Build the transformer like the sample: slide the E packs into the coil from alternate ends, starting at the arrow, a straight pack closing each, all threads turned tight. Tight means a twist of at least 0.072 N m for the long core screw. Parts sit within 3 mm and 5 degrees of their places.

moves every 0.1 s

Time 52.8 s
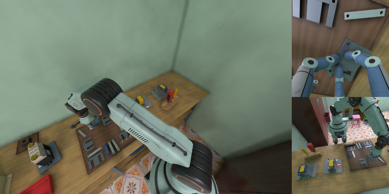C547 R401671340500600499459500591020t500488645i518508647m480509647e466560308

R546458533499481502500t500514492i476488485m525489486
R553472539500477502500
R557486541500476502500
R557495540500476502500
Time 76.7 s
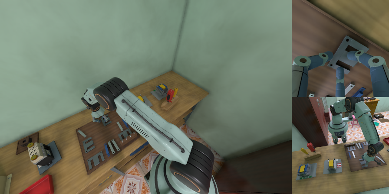C547 R409684356501600499580500560035t500475646i522512646m478512646e467569318

R500508500
R500510500
R499509500
R500507501t500505500i496498500m504498500
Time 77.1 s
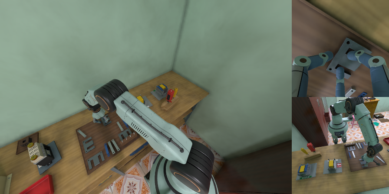C547 R409687356501600499580500560035t500475646i522512646m478512646e466572318

R500505500
R500503500500501501500t500505500i496498500m504498500
Rt500505500i496498500m500501500
R500502500500500500500t500505500i495498500m500501500
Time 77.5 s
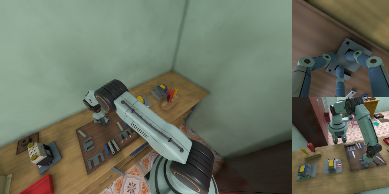C547 R409688356500600499581501559026t500482647i519510647m480511647e466573319

Rt500505500i495498500
Rt500505500i499500500
Rt500505500m501500500
Rt500505500
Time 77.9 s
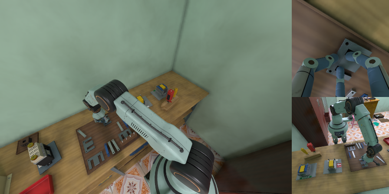C547 R409688356500600499580501559023t500487647i518511647m479512647e466573319

Rt500505500
R501502500t500505500
Rt500505500
Rt500501499i497498499m502499499
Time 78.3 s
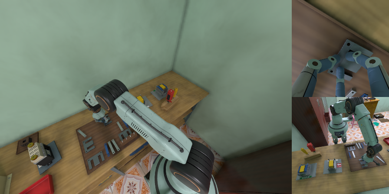C547 R409688356500600499580501559020t500492647i518511647m479512647e466572319

Rt500507495i488493494m511494495
R500501500t500514491i480488488m520488489
R500500500t500519488i474485483m526485485
R500497500i474485484
